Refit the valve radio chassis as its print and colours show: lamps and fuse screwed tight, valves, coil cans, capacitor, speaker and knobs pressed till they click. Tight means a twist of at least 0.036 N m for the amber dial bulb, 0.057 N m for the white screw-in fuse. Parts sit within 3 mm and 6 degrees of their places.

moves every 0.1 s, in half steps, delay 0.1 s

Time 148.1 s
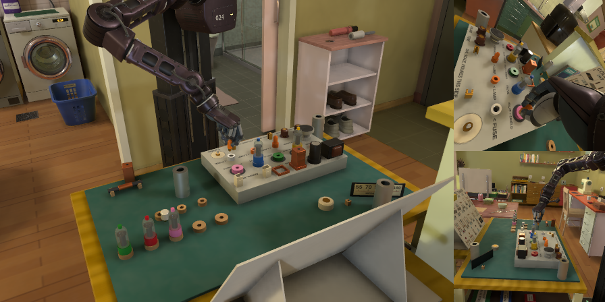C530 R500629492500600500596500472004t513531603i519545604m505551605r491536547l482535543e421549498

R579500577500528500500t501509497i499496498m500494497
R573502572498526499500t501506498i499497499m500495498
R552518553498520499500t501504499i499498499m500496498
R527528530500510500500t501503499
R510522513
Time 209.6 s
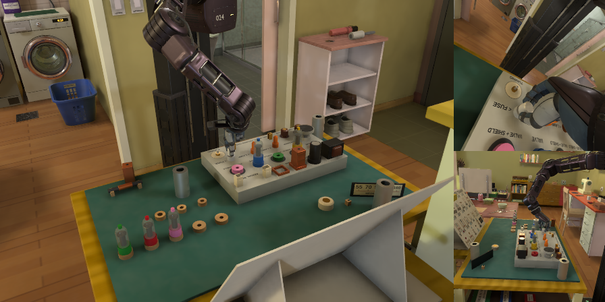C530 R497641498500600500505500600015t513525604i520554605m505554605r492534549l482534544e454549487

R502498501501612498500i500497499r499502500
R502498501500614500500t500507498r500501500
R502500501500616500500e435478514
R500500503498612499500
R503498503498600499500
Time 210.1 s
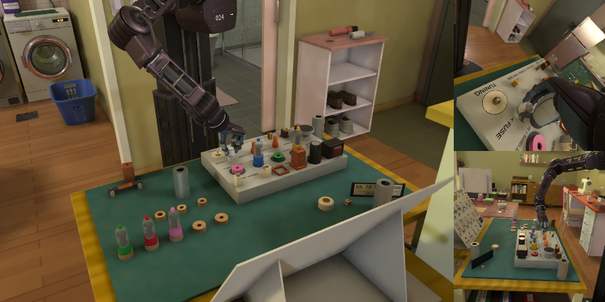C530 R497641498500600500587500549016t513525604i520554605m505554605r491535548l482534544e436545490

R503496503500588497500t501508498i499495499m500495498l500501500e511474493
R503498500501584498500t502510498m500494498r500501499
R500500500500594503500t502512497m500496499l500501499e495514503
R502500501499596502500t501510497i499497499e518516497
R499500502499562502500t501509498i499498500m500498499
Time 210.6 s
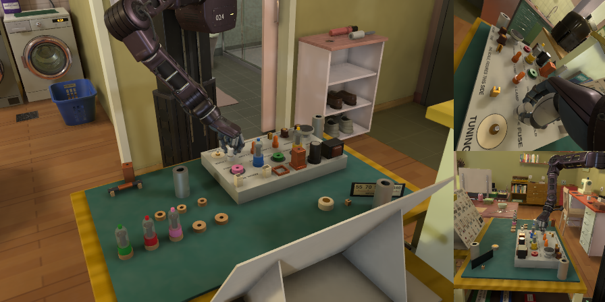C530 R497640498500600501595500467015t513525605i520553605m505553605r492536548l482535543e439543489

R502500501500522500500t501505499l500500501
R502500501500504500500t501504499i500498500m500498499r500499501l500499502
Rt500503499i500499499r500499502
Rr500499503l501499502
Rt500502500m500499500r500499503l501499502
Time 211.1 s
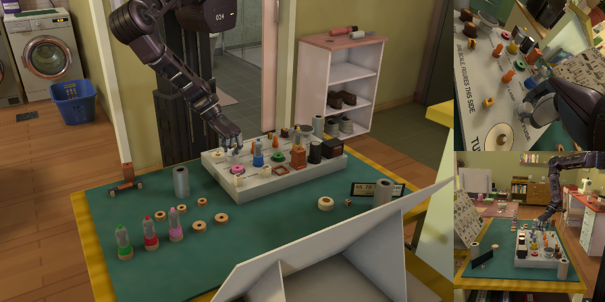C530 R497641498500600500587500450016t513524604i520554605m505554605r492535549l482534545e441544489

Rt500505499i499497499m500498499l501499502
R502500501t501510497i499495499m500495498l500500501
Rt501512497i499494499m500494498r500501498l500501499
Rt501511497r500500498l500500498
Rm500495499l500501498
Rt501510498i500496499m500496499r500500498l500501498
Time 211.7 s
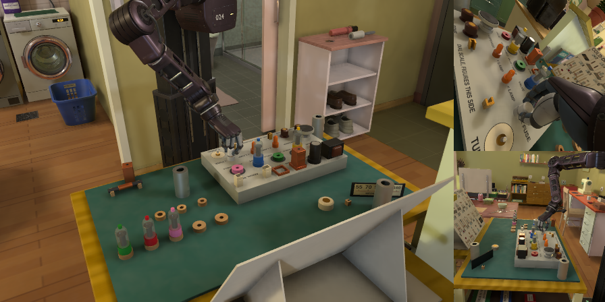C530 R497641498500600500587500450015t513525604i520553605m506553605r492535549l482534544e441544489

R502500501t500507498i500497499m500497499l500500499
R503500500500498500500t500504499i500499499m500499499r500500499
R503500500500496500500t500500499i499500500m500500499r500500501l500499501
R503500500499470502500t500498500i499503500m500503500
R502500501499432502500t500496500i500505500m500505500
R500498500498406499500
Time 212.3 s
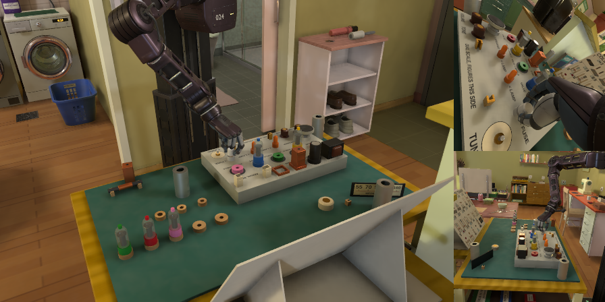C530 R498641498500600500596500472021t513521605i519555605m506555605r492535549l482534545e440542488

R502498501500396497500
R502498501500396500500m500502500r500500501
R497500500500398503500r500500502l500500501
R497500500500400503500l501499503
R500500503500398500500
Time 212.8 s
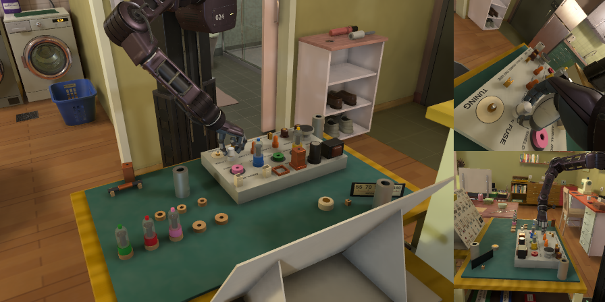C530 R497641497500600500581500559026t513519605i520558605m506559605r492535551l482533546e438547490

R502498504500396500500i500501500r500500502l501500503
R502498504502396501500l500500502
R502498504500394503500
R502498504499394502500r500500502l500500502e578510494
R503498503500396500500e581502496
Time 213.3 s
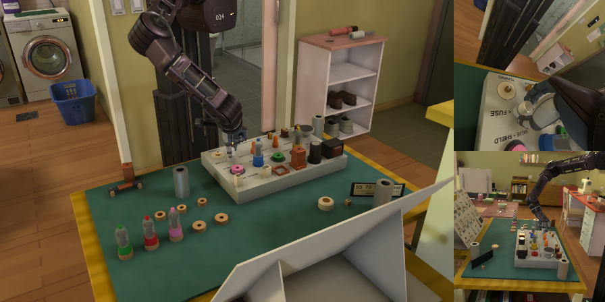C530 R498641498501600500501500600027t513519605i520559605m506559605r492535553l482533549e455552488

R500500503500396500500e582496498
R500500503499396502500r500499501
R500498503499396502500
R500498503499394502500e557488506
R500498503499396502500
